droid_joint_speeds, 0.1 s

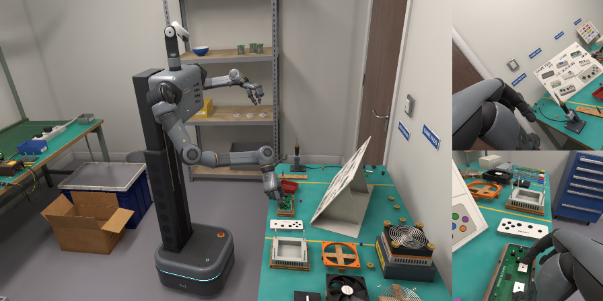R joints 24 15 -39 71 -12 -86 141, 623 -211 41, 43 6 -90, -1 -100 -8, 26, tips 17 18 124, 26 76 125, 6 45 63, -14 43 57. L joints -48 46 40 134 -84 43 150, 379 321 329, 37 -22 -90, -86 27 -42, 7, tips 16 -29 124, 25 -63 125, 6 -44 75, -13 -40 67. Torso joints 764. Base. Camera 873 -1443 910, -34 83 -44, 94 34 -8

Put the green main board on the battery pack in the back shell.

[0.00, 0.00, 0.00, 0.00, 0.00, 0.00, 0.00, 0.66, -0.003, -0.038, 0.001, 0.001, 0.032, -0.001, 0.000, 0.000, 0.000, 0.000, 0.000, 0.000, 0.00, 0.00, 0.00, 0.00, 0.00, 0.00, 0.00, 0.92, 0.000, 0.000, 0.000, 0.000, 0.000, 0.000, 0.000, 0.000, 0.000, 0.000, 0.000, 0.000, 0.000, 0.000, 0.000, 0.00]
